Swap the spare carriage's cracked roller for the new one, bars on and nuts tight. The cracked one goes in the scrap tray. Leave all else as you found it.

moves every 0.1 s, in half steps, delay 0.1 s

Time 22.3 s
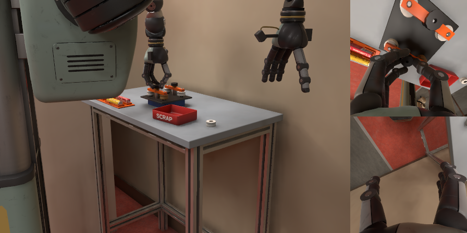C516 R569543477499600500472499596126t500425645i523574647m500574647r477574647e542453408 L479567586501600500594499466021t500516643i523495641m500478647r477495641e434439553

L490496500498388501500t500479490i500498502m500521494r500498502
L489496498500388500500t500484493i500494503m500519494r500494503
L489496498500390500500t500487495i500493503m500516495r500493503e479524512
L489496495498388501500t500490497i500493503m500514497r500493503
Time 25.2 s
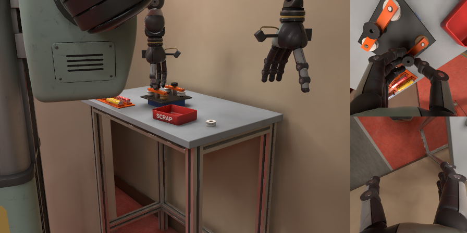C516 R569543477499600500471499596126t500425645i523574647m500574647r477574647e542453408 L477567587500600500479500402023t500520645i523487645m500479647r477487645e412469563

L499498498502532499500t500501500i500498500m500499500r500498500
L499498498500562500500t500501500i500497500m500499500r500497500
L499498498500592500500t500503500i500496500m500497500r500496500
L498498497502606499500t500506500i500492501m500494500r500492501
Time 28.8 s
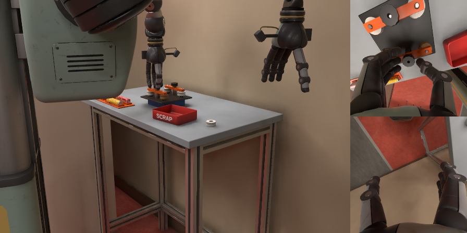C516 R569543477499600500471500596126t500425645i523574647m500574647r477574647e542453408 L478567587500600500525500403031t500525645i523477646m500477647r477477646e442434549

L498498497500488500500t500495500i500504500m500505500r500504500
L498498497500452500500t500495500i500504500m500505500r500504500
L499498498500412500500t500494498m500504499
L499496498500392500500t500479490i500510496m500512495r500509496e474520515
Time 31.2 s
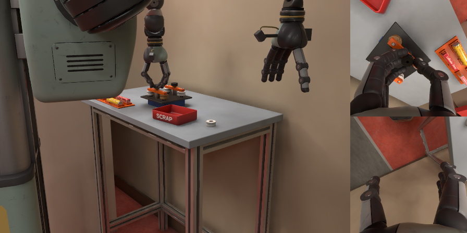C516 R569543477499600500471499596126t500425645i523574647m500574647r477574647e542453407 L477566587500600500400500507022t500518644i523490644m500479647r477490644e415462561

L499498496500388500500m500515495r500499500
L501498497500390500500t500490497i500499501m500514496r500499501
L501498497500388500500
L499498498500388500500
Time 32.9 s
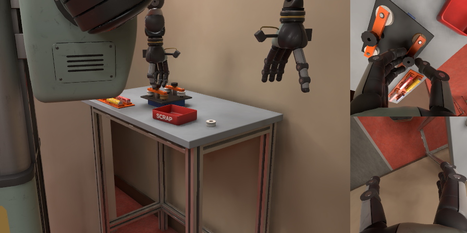C516 R569543477499600500471500596126t500425645i523574647m500574647r477574647e542453408 L478566587500600499454500411026t500522646i523486645m500478647r477486645e413468563

L498498497502608499500t500506499i500491501m500496500r500491501
L499498498502612499500t500503500i500493501m500499500r500493501
L499496498502608499500r500496501
L498496497502608499500
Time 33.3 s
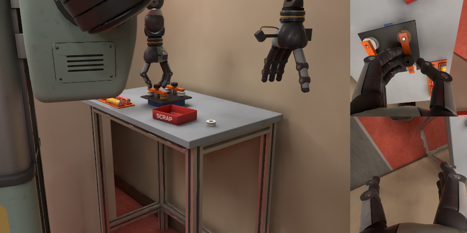C516 R569543477499600500471500596126t500425645i523574647m500574647r477574647e542453408 L477566587500600500408500462035t500527645i523478646m500474647r477478646e414464562

L498498497503606501500i500498500
L498498497503608501500r500499500
L499498496500608500500e519478496
L498498497500608500500
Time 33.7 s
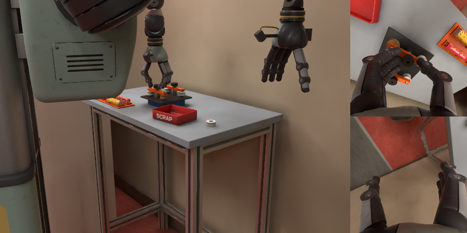C516 R569543477499600500471500596126t500425645i523574647m500574647r477574647e542453408 L478566587500600500413500550035t500527645i523475646m500474647r477476647e415460561

L498498497502608499500
L499496498502608499500
L499498498502608499500
L499498498502610499500
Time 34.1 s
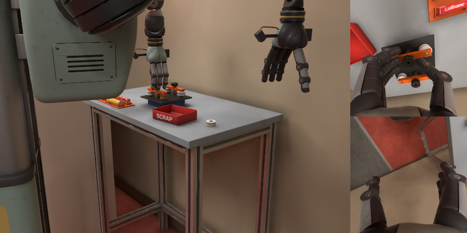C516 R569543477499600500471500596126t500425645i523574647m500574647r477574647e542453408 L478566587500600500476500597035t500527645i523475646m500474647r477475647e419454559

L498498497500608500500e526472492
L498496497500608500500
L498496497502610499500
L498498497502610499500
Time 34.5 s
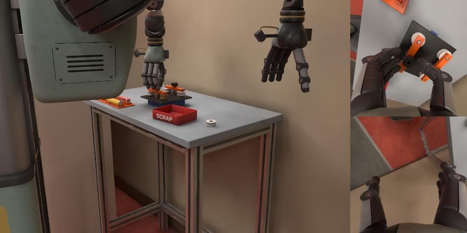C516 R569543477499600500471500596126t500425645i523574647m500574647r477574647e542453408 L478566587500600500554500584035t500527645i523475646m500474647r477475647e423448557

L498498497502610499500
L499498498502608499500
L499498498502610499500
L498498497500610500500e538476488
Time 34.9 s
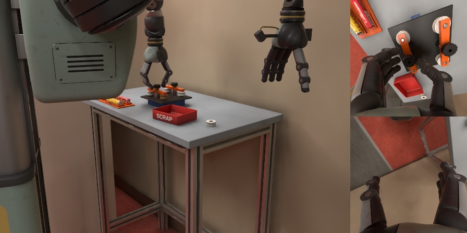C516 R569543477499600500471500596126t500425645i523574647m500574647r477574647e542453408 L478566587500600500596500528035t500527645i523475646m500474647r477475647e428443555

L498496497500610500500
L498496497502606499500
L499498498501608497500
L497498499502610499500
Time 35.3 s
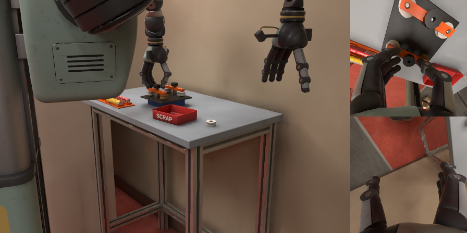C516 R569543477499600500471500596126t500425645i523574647m500574647r477574647e542453408 L478566587500600500587500450035t500527645i523475646m500474647r477475647e436437552

L499498498502600499500
L499496496500562500500
L498498497500522500500
hold
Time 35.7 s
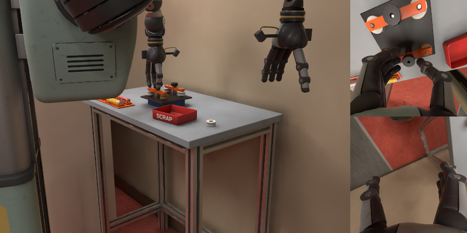C516 R569543477499600500471500596126t500425645i523574647m500574647r477574647e542453408 L478566587500600500526500403035t500527645i523475646m500474647r477475647e442434549

hold
L498496497500498500500t500498500i500501501m500503500r500502500
L498496497500496500500t500494500i500504501m500506500r500505500
L499496498500496500500i500505500m500506500r500505500
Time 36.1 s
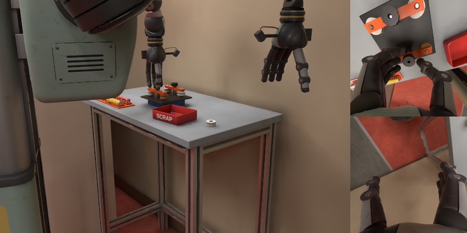C516 R569543477499600500471500596126t500425645i523574647m500574647r477574647e542453408 L477566587500600500525500403034t500527645i523475646m500475647r477475647e442434549

L499498498500490500500t500494500i500506500m500506500r500505500
L498498497500454500500t500495498i500503499m500503499r500503499
L498496497500414500500t500482493i500509497m500510496r500509497
L499496498500396500500t500471485i500515494m500517493r500514494
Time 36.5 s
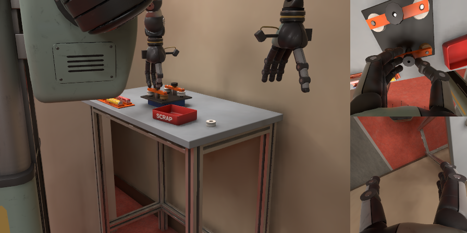C516 R569543477499600500471499596126t500425645i523574647m500574647r477574647e542453408 L477566587500600500540500408024t500522645i523480647m500480647r477481647e440435550

L499496498500392500500t500471485m500518493r500513495e477520516
L497496502500390500500t500475487m500520493
L494496502499388503500t500480491i500502500m500520493r500502500
L492496503499390503500t500484494i500498502m500516496r500497502
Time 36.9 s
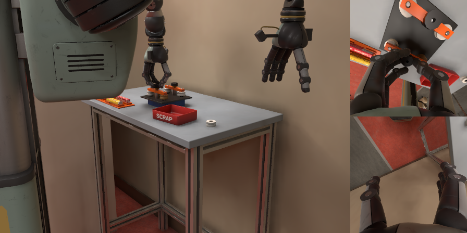C516 R569543477499600500472499596126t500425645i523574647m500574647r477574647e542453408 L478566586501600500589499455021t500517643i523493642m500478647r477494641e433439553

L491496501500394500500t500487495i500496502m500514496r500495502
L492496498500390500500t500490496i500495502m500512496r500495502
L492496498500392500500t500492497i500494502m500510497r500495502
L492496498499390503500t500494498i500495502m500509498r500495502
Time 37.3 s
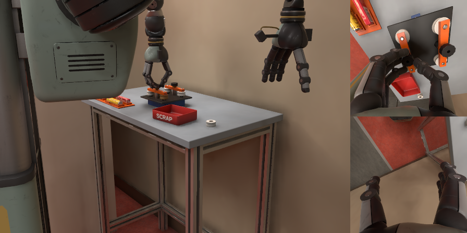C516 R569543477499600500471499596126t500425645i523574647m500574647r477574647e542453408 L478566587501600500590499543022t500518644i523491643m500479647r477491643e426445556

L493496497499392503500i500496501m500510497
L493498497498392501500t500491497i500499500
L493498497498392501500r500500501e487526509
L493498497498392501500t500490497i500501500m500511497r500501500
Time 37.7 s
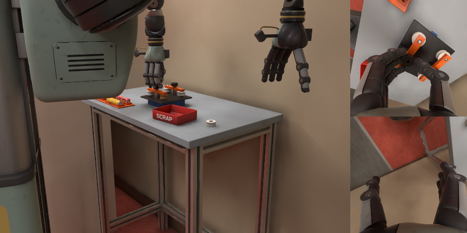C516 R569543477499600500471499596126t500425645i523574647m500574647r477574647e542453408 L478566587501600500530500595022t500520645i523486645m500479647r477487645e421451558

L495498496499392503500t500489496
L495498496499392503500i500501500r500502499
L497500495498390501500t500491497m500511497r500501500
L497498495500394500500t500493498i500499500m500510497r500499500
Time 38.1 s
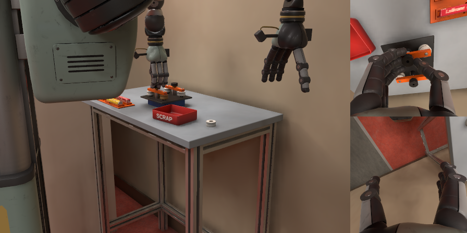C516 R569543477499600500471500596126t500425645i523574647m500574647r477574647e542453408 L478566587500600500452500587022t500519644i523487645m500479647r477487645e417456560

L497498495500392500500t500494498m500509497
L497498495498392501500t500495499i500498501
L498498497498390501500t500496499m500510497r500498501
L498498497498392501500t500495499m500511497r500499501
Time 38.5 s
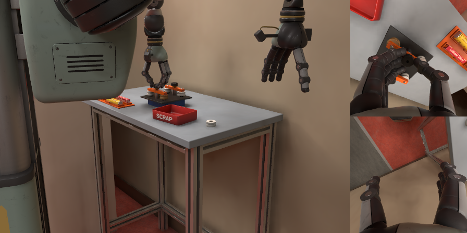C516 R569543477499600500471499596126t500425645i523574647m500574647r477574647e542453408 L477566587500600500403500526023t500519644i523486645m500478647r477487645e414462561

L498498497500390500500t500494498
L498498497500392500500t500495499m500508498
L501498497500396500500t500496499i500499500r500499500
L499496498500420500500t500497499m500507498
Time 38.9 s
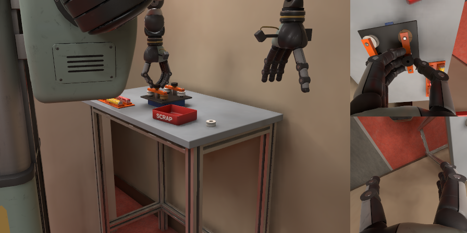C516 R569543477499600500471499596126t500425645i523574647m500574647r477574647e542453408 L477566587500600500414500448023t500519645i523485646m500479647r477486646e413466562

L499494498500446500500t500498499i500498500r500498500
L498492497500462500500m500506498
L498490497500468500500t500496499m500508498e503498501
L498484497500478500500t500493498i500501500m500509498r500502500e504490499
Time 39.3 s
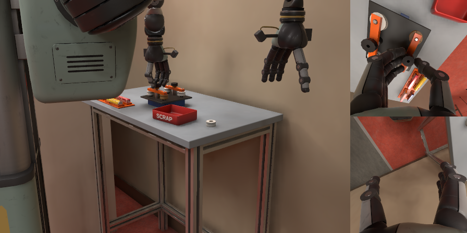C516 R569543477499600500471500596126t500425645i523574647m500574647r477574647e542453408 L478566587500600500447500415024t500521645i523484646m500479647r477484646e412468562

L498478497500486500500t500489496i500504499m500511497r500504499e503486498
L498476497t500488496r500505499e507480495
L499476498t500490496r500503499e507482495
L498484497t500493498i500501500m500510497r500500499
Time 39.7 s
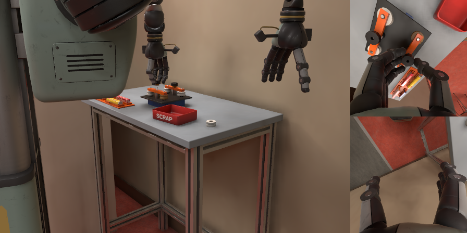C516 R569543477499600500471500596126t500425645i523574647m500574647r477574647e542453408 L477563587500600500458500409022t500519645i523485645m500479648r477486646e412464561

Lt500496499i500499500m500509497r500498500
L499498498t500498500i500497501m500508497r500497501
Lr500497501
L497498495t500498499i500497501m500507498
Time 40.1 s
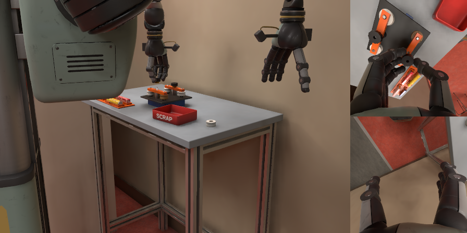C516 R569543477499600500471500596126t500425645i523574647m500574647r477574647e542453408 L477560587500600500458500409023t500519645i523486645m500479648r477487645e412463561

L488494486500504500500t500498499r500498501
L479492473500508500500m500506499
L463494453500514500500t500495498i500501500m500508498r500501500
L450498437500520500500t500492497i500502499m500509497r500502499
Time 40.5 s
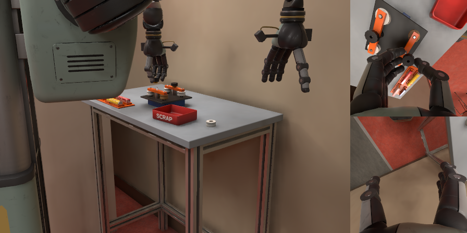C516 R569543477499600500471500596126t500425645i523574647m500574647r477574647e542453408 L475560585500600500455500411023t500521645i523483646m500480647r477484646e411460559

L443506427500522500500
L445518431500522500500t500493498
L457538444500518500500t500492498i500502500m500510497r500502500
L472558463499512498500t500490497i500502500m500511497
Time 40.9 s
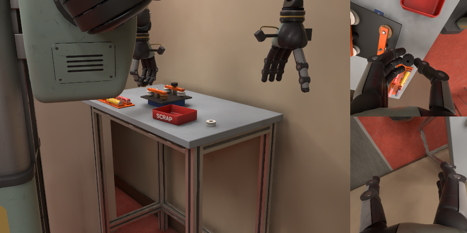C516 R569543477499600500471499596126t500425645i523574647m500574647r477574647e542453408 L465561571500600500442500419022t500520645i523485645m500479647r477486645e402453552

L488570482i500502500
L497570495t500493498m500510497
L499560498t500496498i500499500m500509497r500499500
L498546497t500497500i500497501m500508498r500498501
